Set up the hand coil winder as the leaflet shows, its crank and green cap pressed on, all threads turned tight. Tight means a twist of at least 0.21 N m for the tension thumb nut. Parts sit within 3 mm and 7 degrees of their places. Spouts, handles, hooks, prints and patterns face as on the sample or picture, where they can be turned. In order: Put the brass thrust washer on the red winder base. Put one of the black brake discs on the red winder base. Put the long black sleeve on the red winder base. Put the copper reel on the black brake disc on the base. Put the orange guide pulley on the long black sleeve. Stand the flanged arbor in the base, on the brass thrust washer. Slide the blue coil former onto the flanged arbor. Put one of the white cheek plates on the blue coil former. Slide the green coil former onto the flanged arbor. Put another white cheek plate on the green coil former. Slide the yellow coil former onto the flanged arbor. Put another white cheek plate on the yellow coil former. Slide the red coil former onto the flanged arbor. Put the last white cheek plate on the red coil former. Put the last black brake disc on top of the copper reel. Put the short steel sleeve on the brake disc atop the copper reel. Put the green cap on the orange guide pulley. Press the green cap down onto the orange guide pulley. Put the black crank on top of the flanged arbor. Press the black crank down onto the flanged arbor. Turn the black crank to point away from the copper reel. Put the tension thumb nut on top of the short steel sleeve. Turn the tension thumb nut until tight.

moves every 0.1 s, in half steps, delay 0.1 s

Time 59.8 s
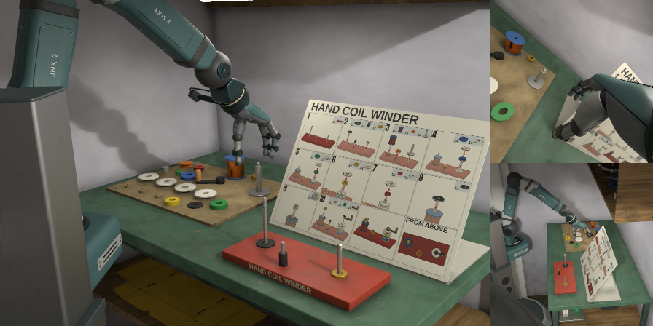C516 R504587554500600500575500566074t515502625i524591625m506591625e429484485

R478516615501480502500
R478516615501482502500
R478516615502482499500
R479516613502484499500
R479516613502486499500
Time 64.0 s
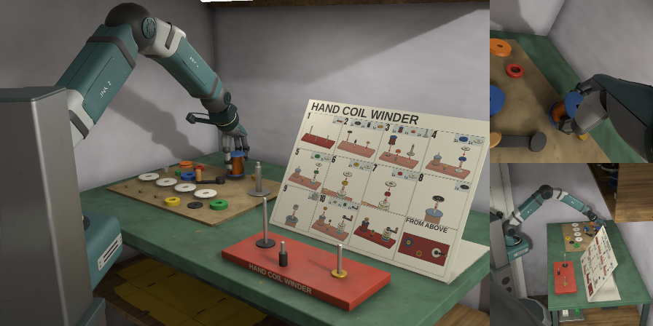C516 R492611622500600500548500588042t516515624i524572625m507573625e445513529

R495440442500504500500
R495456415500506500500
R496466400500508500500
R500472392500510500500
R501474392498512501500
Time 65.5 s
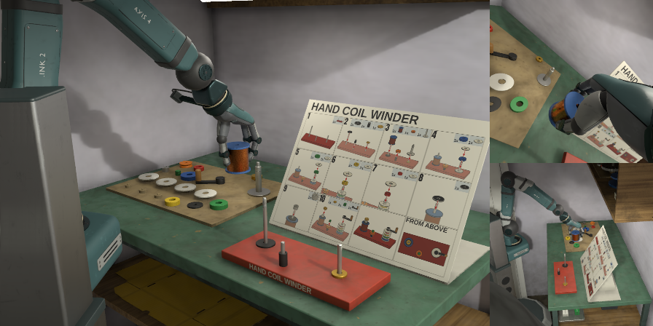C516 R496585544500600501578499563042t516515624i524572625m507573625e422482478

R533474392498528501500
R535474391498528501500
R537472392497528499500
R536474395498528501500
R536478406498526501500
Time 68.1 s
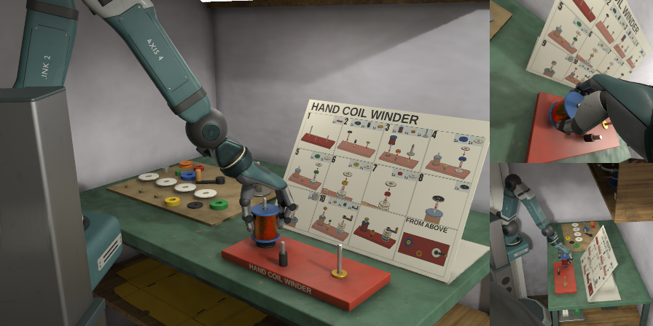C516 R509609504500600500596500529042t515515624i524572625m507573625e433484477

Rt500499500i500501500m500501500
Rt500497500i500503500m500503500
Rt500495500i500505500m500505500
Rt500486499i500517499m500517499
Rt500490500i500514500m500514500
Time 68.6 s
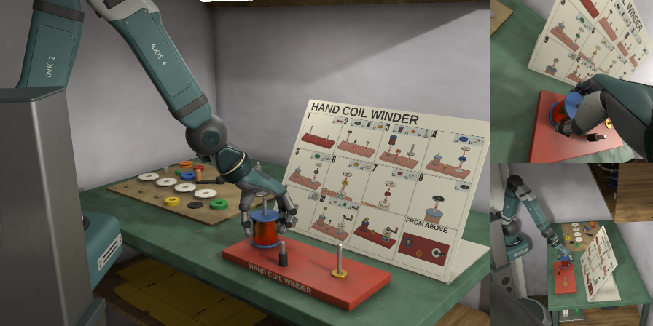C516 R509611504500600500596500529052t515511625i524577625m506578626e436485478

Rt500495500m500509500
hold
Rt500502500
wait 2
R500484500
R500462500
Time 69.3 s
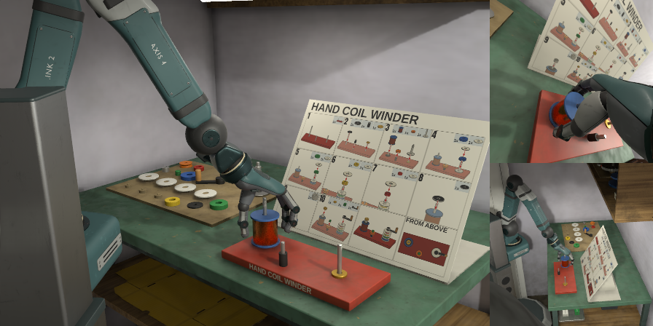C516 R509610504500600500596500529071t515504624i524590625m506590626e436485478

R500434500
R500418500
R498418501
R498432507500498500500t500505500i500495500m500495500
R491452529500492500500
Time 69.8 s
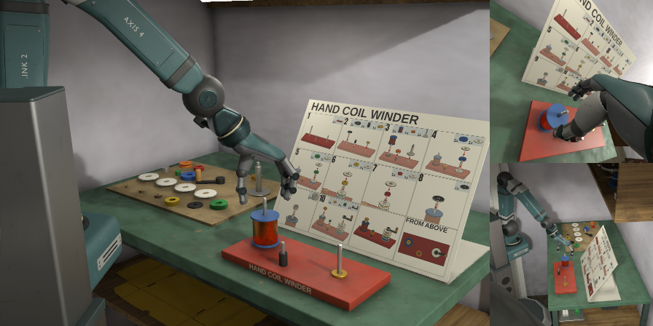C516 R509592504500600500596500529070t515504624i524590625m506590626e419482473

R481470551500484500500t500505500i500495500m500495500
R471488575500476500500t500504500i500495500m500495500
R464502594500472500500t500504500i500495500m500495500
R463510603500470500500t500502500i500499500m500498499
R460514606502470499500t501511499i499495499m500494498
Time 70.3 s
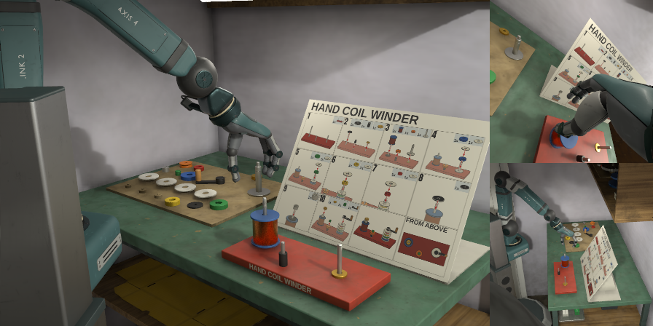C516 R502587522500600500588500547055t515511624i524581625m506581626e415482472

R458516607503472501500t500504500i500497500m500497499
R458514607503472501500t501512499i499493500m500494500
R458514607502472499500t500496500i500502500m500502501
R458516607502474499500i500503500m500503501
R458516607503476501500
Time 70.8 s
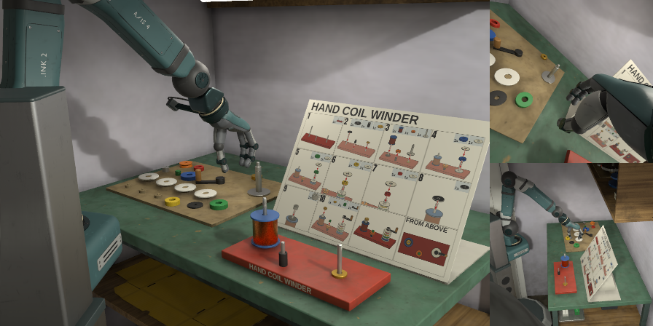C516 R492590549501600500573499569044t516518624i523578625m506578625e422483479

R458516607503476501500
R456516606502476499500
R456516606502478499500
R457516605503480501500
R457516605503482501500
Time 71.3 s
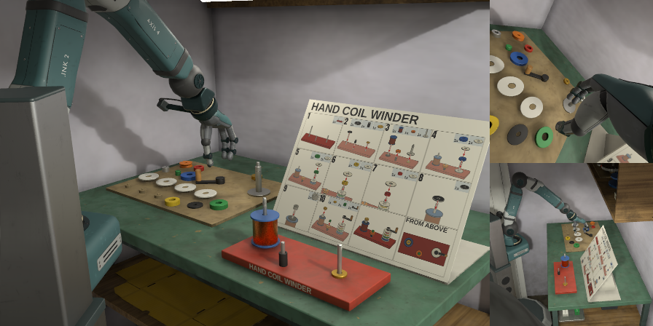C516 R482594577501600500556499583052t515514624i524580625m506580625e429486493

R457516603503482501500
R457516603502482499500
R459516603502484499500
R459516605502486499500
R459516603502486499500
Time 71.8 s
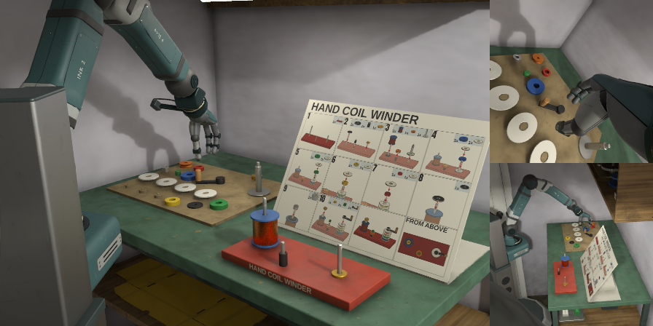C516 R472598605501600501542499591052t515514624i524580625m506580625e432493510

R457516603502486499500
R459516603502488499500
R459516603502488499500
R460516600502490499500
R460520600502490499500
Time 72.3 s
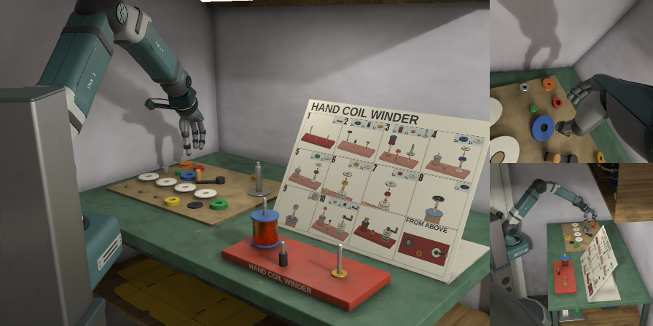C516 R461602632501600501530499595052t515514624i524580625m506580625e432506528

R464526592502490499500
R468534580502492499500
R480536553
R490532527
R497518510502500499500
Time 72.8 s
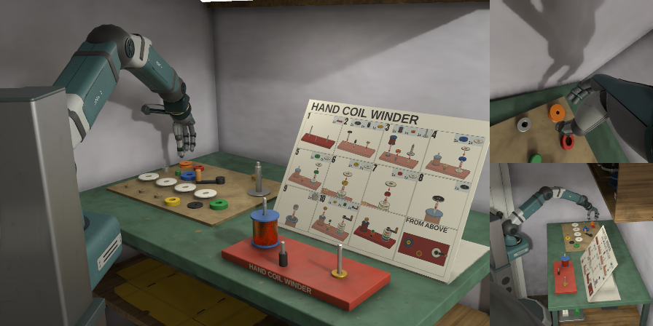C516 R453610652500600501523499597052t515514624i524580625m506580625e431523543

hold
hold
hold
R498516501
R498532501500500500500t500506500i500495500m500495500
R500536500
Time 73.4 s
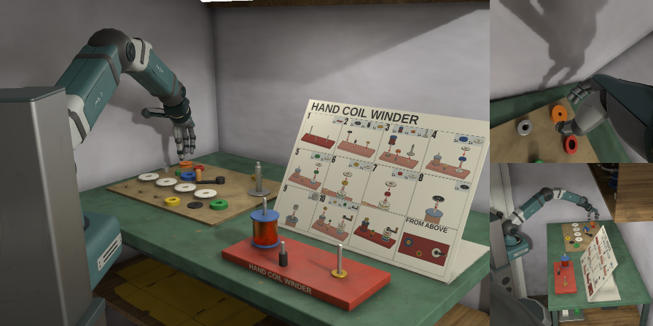C516 R453613653501600502523498597052t515514624i524580625m506580625e431526544

R500530500i500495500m500495500
R500516500t500504500i500495500m500495500
R500506500t500503500i500495500m500495500
Rt500503500i500495500m500495500
Rt500503500i500495500m500495500
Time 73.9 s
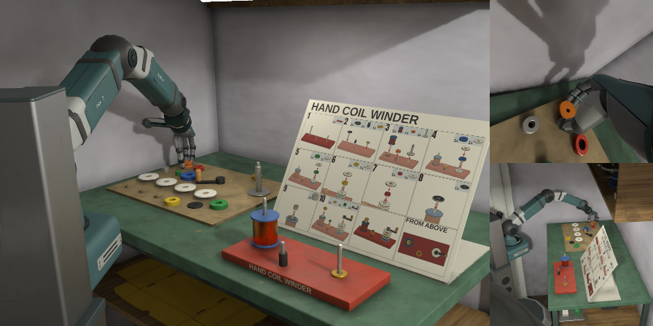C516 R453619653500600502523498597037t515520624i524572625m506572625e431529546

Rt500499500i500495500m500499500
Rt500502500i500499500m500498499
Rt500508499i500498499m500496498
Rt501515498i499496499m500494498
Rt501515497
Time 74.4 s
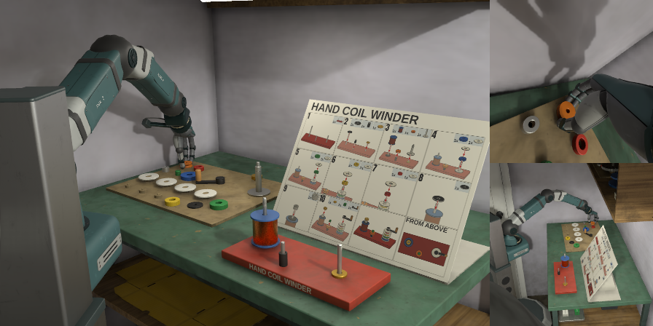C516 R453619653500600501523498597034t515520624i524569625m506569625e431529546

Ri499494499m500493498
Ri500493498m500492498
hold
R500498500
R500484500
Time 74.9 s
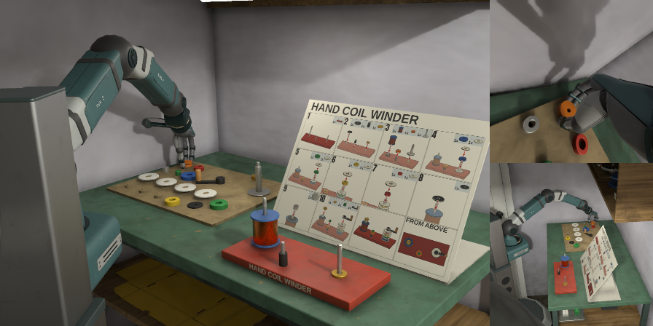C516 R453619653500600501523498597030t516523624i524568625m507569625e431529546

R503470495t500511498i499496499m499494498
R510460473500502500500
R519454449500506500500
R527458425500508500500
R533468411498508501500t501512497i499495499
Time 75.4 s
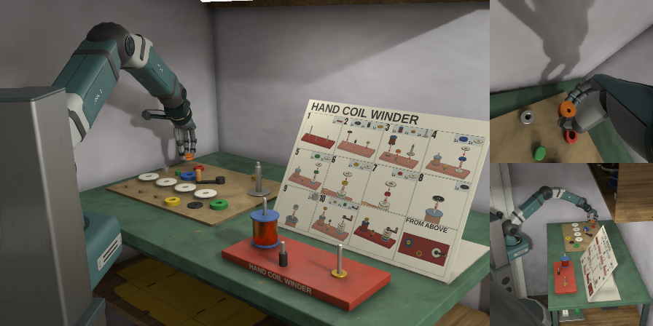C516 R455611647501600502525498597031t516522624i524568625m506568625e431520541

R535478404498510501500t501513497m500493498
R538480401498512501500t501515497i499494499
R538480401498512501500i499493499m500492498
R538482401498512501500
R538484401498512501500
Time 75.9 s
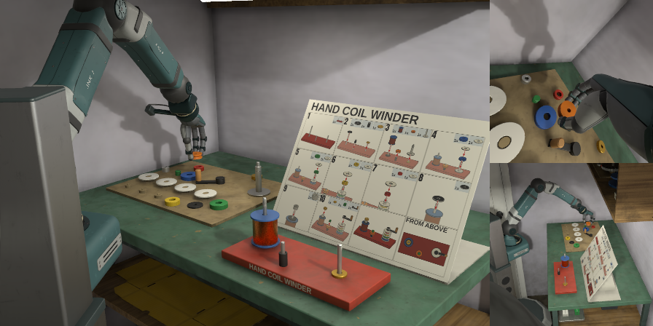C516 R464604621500600502535498594030t516523624i523568625m506569625e433502523

R540482400498514501500
R540480400498514501500
R540482400498516501500
R540482400498516501500
R540482400498518501500
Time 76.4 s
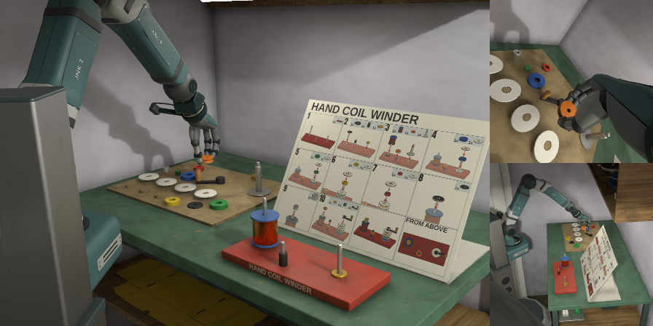C516 R474599594500600502547498588030t516523624i523568625m506568625e432491506

R542482399498518501500
R542480399497520499500
R542480399498520501500
R541482397498522501500
R543482397498524501500
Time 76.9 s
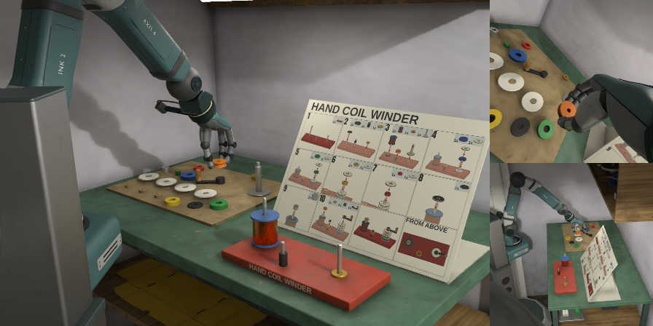C516 R484594567500600501562499578030t516523624i523568625m506568625e427485489

R543480397498524501500
R543480397497526499500
R543482397497526499500
R543482397498528501500
R543480395498530501500
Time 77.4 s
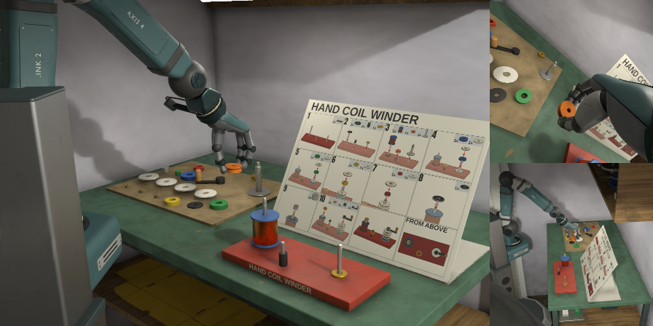C516 R495588537500600501580499560030t516523624i523568625m506568625e417482474

R542480393498530501500
R543480395497530499500t500515496
R543482395497530499500
R542480393497530499500
R541482391498532501500
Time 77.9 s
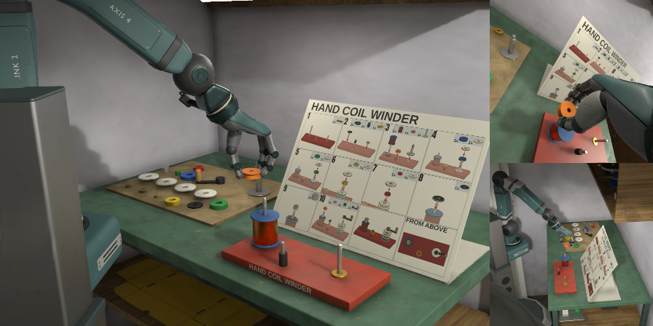C516 R504584513500600501593499538030t515523624i523568625m506568625e411482470

R542486393498532501500
R541500397498530501500
R536518406497526499500
R528544427497518499500
R519562449498512501500
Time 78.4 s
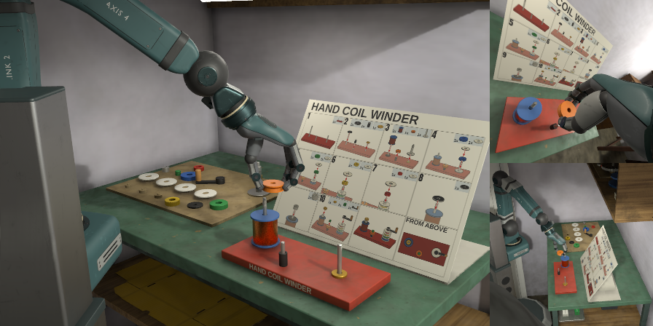C516 R513583487500600501599500511030t515523624i523568625m506568626e412482471

R511556471
R506540485499502498500
R500520494
hold
hold
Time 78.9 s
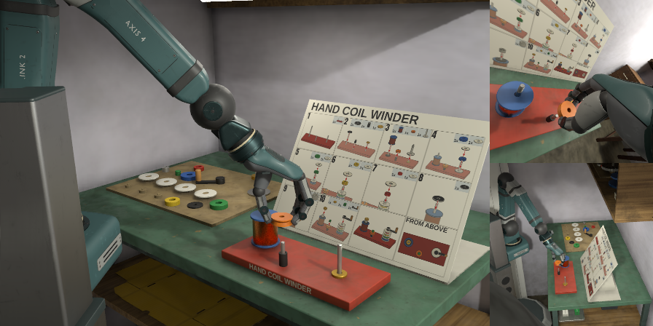C516 R516595481500600500600500505030t515523624i523568625m506568626e423482472

hold
hold
R502520499
R504538501
R504542501
R502538499
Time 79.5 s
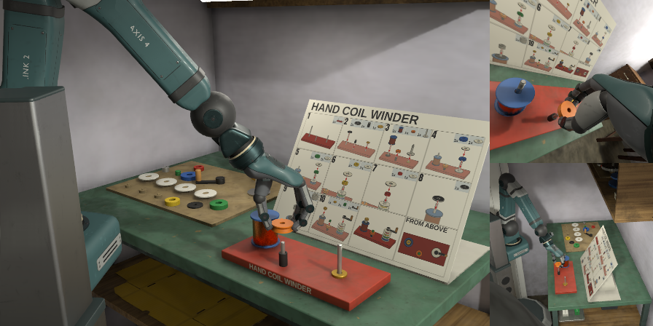C516 R516599480500600500600500505030t515523624i523568625m506568626e427483472

R498530501
R498524501
R500524500
R502526499t500511498i500495499m500494498
R500516500t500504500i500498500m500498500
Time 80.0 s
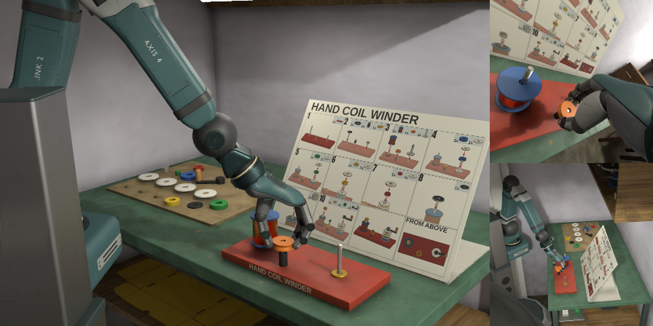C516 R516608481500600500600500505030t515523624i523567625m506568625e435485473

R500506500t500499500i500501500m500501500
Rt500497500i500504500m500503500
R500500500t500496500i500506500m500505500
Rt500493500i500510500m500510500
Rt500496500i500507500m500508500
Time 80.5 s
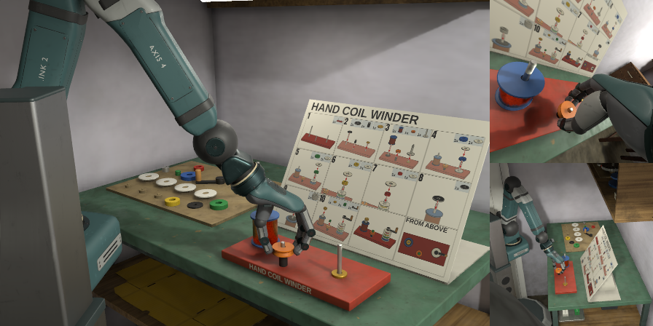C516 R516610481500600500600500505037t515520624i524571625m506571626e437485473

Rm500504499
hold
hold
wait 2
R500482500
R500460500
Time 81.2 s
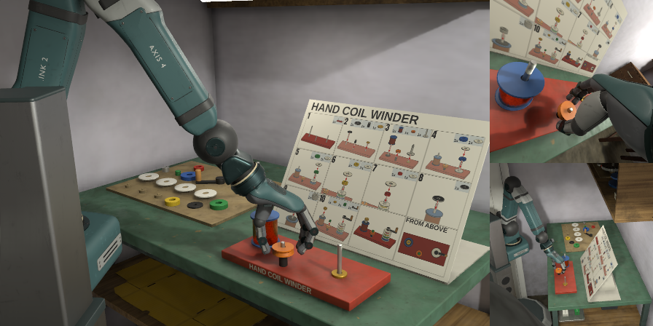C516 R516610481500600500600500505048t515515624i524578625m506578625e437485473

R500434506
R499416515500496500500t500506501i500495500m500496501
R496418539500488500500
R495432565500482500500t500505500i500495500m500495500
R492460587501476502500t500501500i500499500m500499500
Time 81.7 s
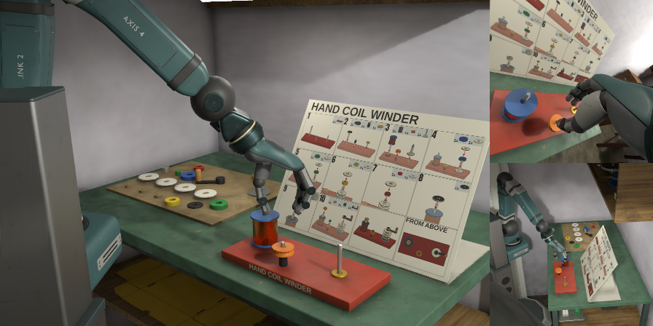C516 R516590487501600500599499512039t515520625i524574625m506575626e421482472

R493482606501472502500t500505499i500497500m500497499
R492496613500472500500t500502500m500497500
R491504617502472499500t500505499i500497499m500497499
R489506618502472499500t500499500i500499500m501500500
R489504618501472502500t500499500m500499500
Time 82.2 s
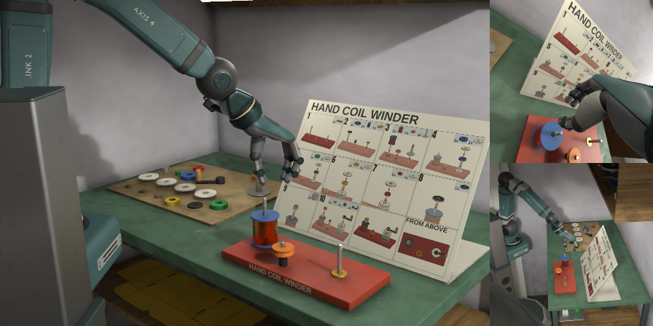C516 R514587514501600500593500537031t515525624i524570625m506571625e421482474

R489504618501474502500
R487506618502474499500
R487506618502476499500
R487506618502478499500
R488506616502478499500
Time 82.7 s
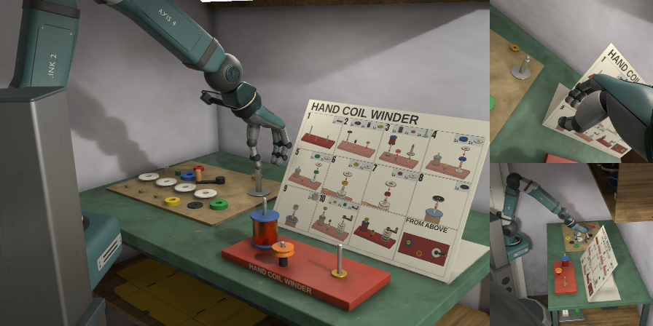C516 R512587545500600499581500558032t515523624i524570625m506570625e430484482

R488506616502480499500
R487506616503482501500
R488510616502482499500
R488518608502484499500
R490526594500486500500
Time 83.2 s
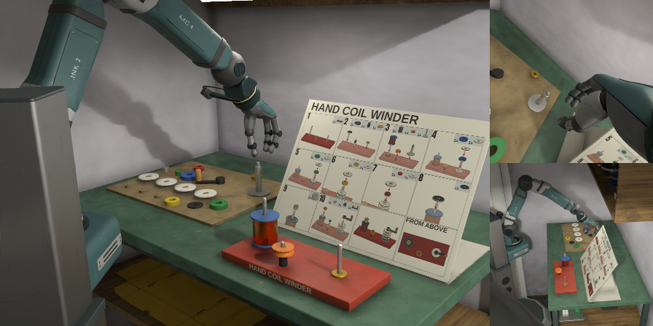C516 R509589575500600500569500572032t515523624i524570625m506570625e439489496

R493530566500490500500
R495530535502496499500
R496520514
hold
hold
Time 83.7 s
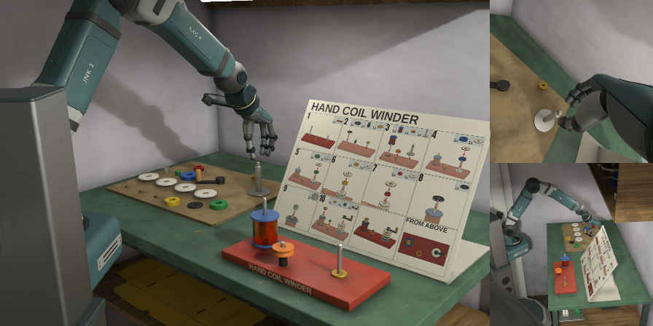C516 R508595587500600500565500576032t515523624i524570625m506570625e444495506

hold
hold
R496516501
R494534502
R497548503
R499554503
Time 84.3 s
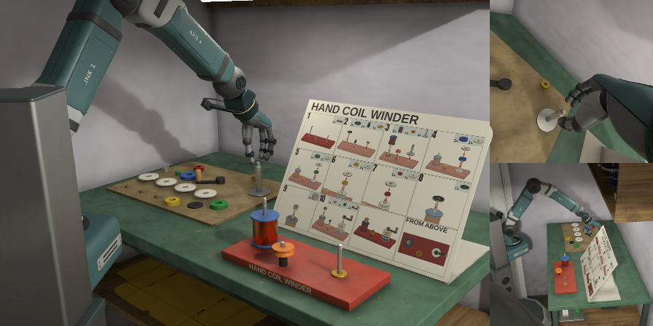C516 R507599587500600500565500576032t515523624i524570625m506570625e444496507

R500558500
R500556500t500504500i500495500m500495500
R500546500
R500534500t500504500i500495500m500495500
R499518498t500504500i500494500m500495500
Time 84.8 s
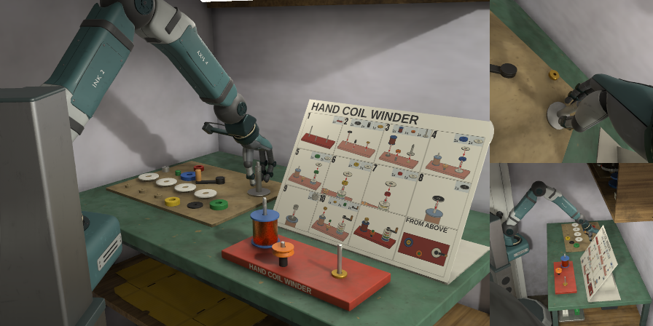C516 R507613587500600500565500576026t515526624i524567626m506567625e449502513

Rt500504500i500495500m500495500
Rt500504500i500494500m500495500
Rt500504500i500494500m500495500
Rt500504500i500494500m500495500
Rt500504500i500494500m500495500
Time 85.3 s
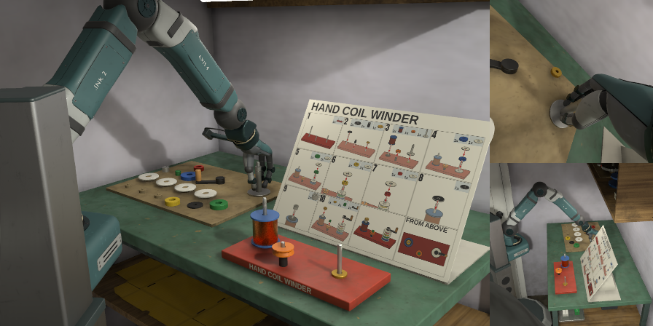C516 R507616587500600500565500576013t515531624i524559626m506559625e450503514

Rt500499500i500499499m500495500
Rt500506498i499496498m500498498
Rt501514496i498493497m500496497
hold
Rt501513496i499494498
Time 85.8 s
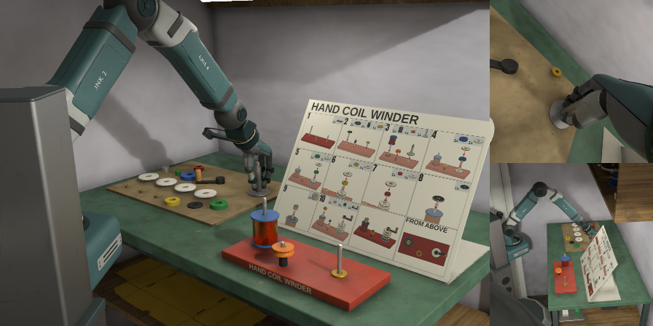C516 R507616587500600500565500576008t515532624i524555625m506556625e450503514

Rm499494498
R500498500
R500484500
R500464500
R501438496
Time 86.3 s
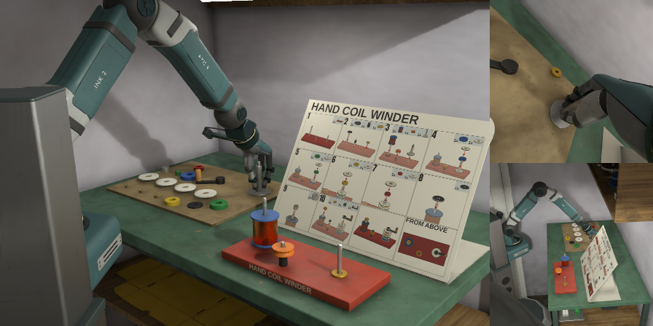C516 R507615587500600500565500576007t515534624i524555625m506557626e449502513

R500420487m500494497
R501422472500504500500t501513496i498493497m500493496
R504438454500506500500t501515495i498492497m500492495
R505462435500510500500t502516494i497491496m500491495
R508482417498512501500i497491497
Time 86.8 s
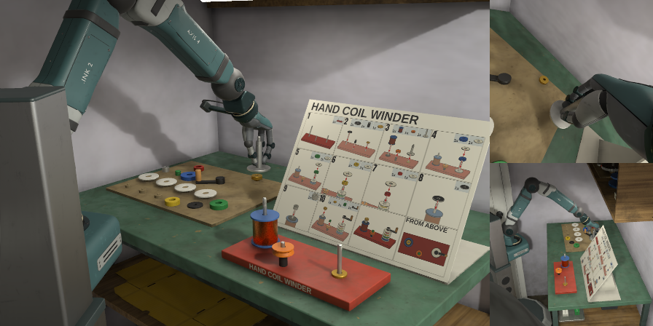C516 R508597581500600500567499574006t515534624i524555625m506556625e443493503

R512492403498516501500
R513492396500518500500
R517492393500520500500
R521492394498520501500
R523492393498522501500
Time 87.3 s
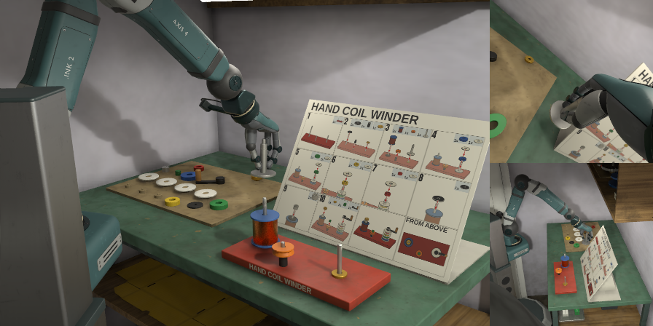C516 R510593555500600501578499563006t516534624i524555626m506556625e436487490

R525492392498524501500
R527490392498524501500
R531490392498524501500
R533492392500526500500
R535492391500526500500
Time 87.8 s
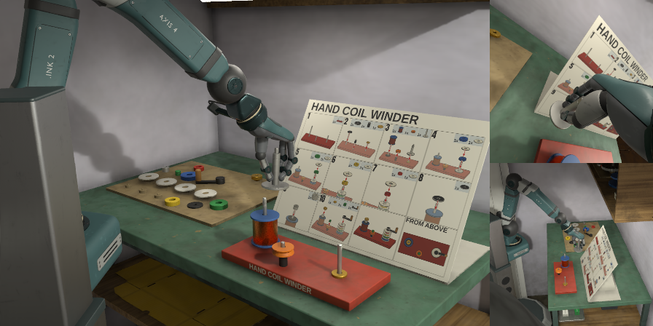C516 R516591527500600500590500544006t516534624i524555626m506556625e431484480

R537492392498526501500t500516494
R540492394498526501500
R543492395499526498500
R543490395499526498500
R544490394498526501500
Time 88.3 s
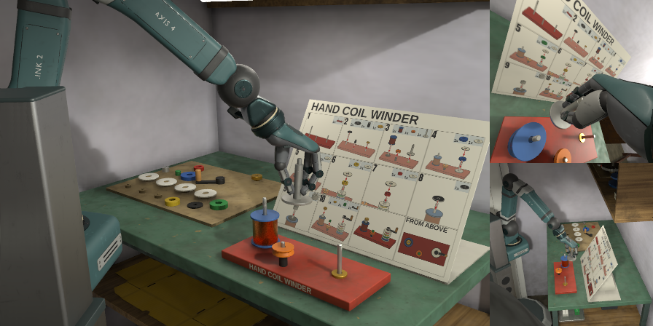C516 R526589500500600500598500521006t515534624i524555626m506556625e430483475

R548492397498524501500
R548494404499522498500
R542496412499520498500
R530502433498514501500
R519508458498508501500
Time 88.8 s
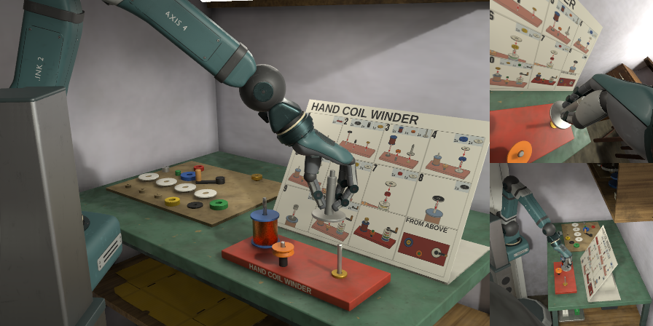C516 R538588475500600501600500499006t515534624i523555626m506556625e436485471

R511506477
hold
hold
hold
hold
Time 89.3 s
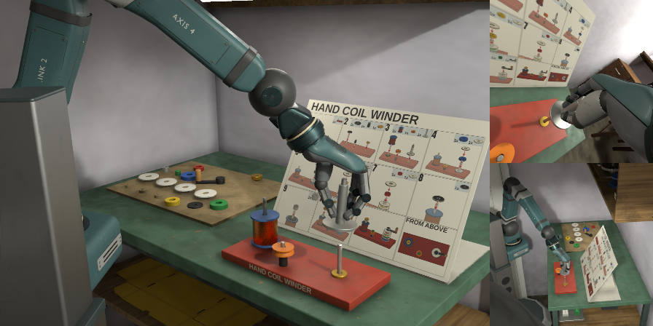C516 R540589469500600500600500495006t515534624i523555626m506556625e439486470

R501520502
R501540504
R503544501
R500536500
R498530501
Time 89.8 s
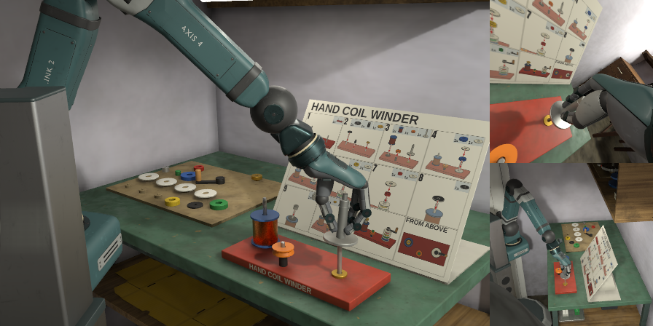C516 R541597469500600500600500495006t515534624i523555626m506556625e443487470

R498530501
R498540501
R497548499
R499546498
R500538500t501512496i499494497m500493497
